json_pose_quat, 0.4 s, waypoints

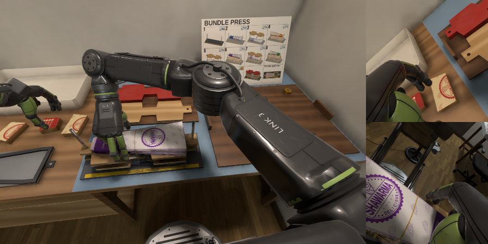R 395 113 91, 0 -4 -100, -100 8 0, 96, tips 15 -11 123, 24 104 125, 6 104 125, -10 41 64, -21 39 58. L 494 330 140, 1 0 -100, -100 9 -1, 59, tips 15 -10 125, 24 -84 126, 6 -83 125, -10 -40 66, -21 -39 59. Base. Head -10 49. Camera 99 -11 494, 64 -12 -76, -18 -98 0
{"right": {"position": [0.395, 0.113, 0.091], "rotation": [0.012, 0.680, -0.733, 0.013], "gripper": 0.096, "thumb": [0.015, -0.011, 0.123], "index": [0.024, 0.104, 0.125], "middle": [0.006, 0.104, 0.125], "ring": [-0.010, 0.041, 0.064], "little": [-0.021, 0.039, 0.058]}, "left": {"position": [0.494, 0.330, 0.140], "rotation": [0.004, -0.674, 0.739, -0.006], "gripper": 0.059, "thumb": [0.015, -0.010, 0.125], "index": [0.024, -0.084, 0.126], "middle": [0.006, -0.083, 0.125], "ring": [-0.010, -0.040, 0.066], "little": [-0.021, -0.039, 0.059]}, "base": [0.000, 0.000, 0.000], "head": [-0.180, 0.859]}

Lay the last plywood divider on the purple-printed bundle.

{"right": {"position": [0.395, 0.114, 0.096], "thumb": [0.015, -0.012, 0.123], "index": [0.024, 0.105, 0.125], "middle": [0.006, 0.106, 0.125], "ring": [-0.010, 0.041, 0.066], "little": [-0.021, 0.039, 0.059]}, "left": {"gripper": 0.058, "little": [-0.022, -0.039, 0.059]}}
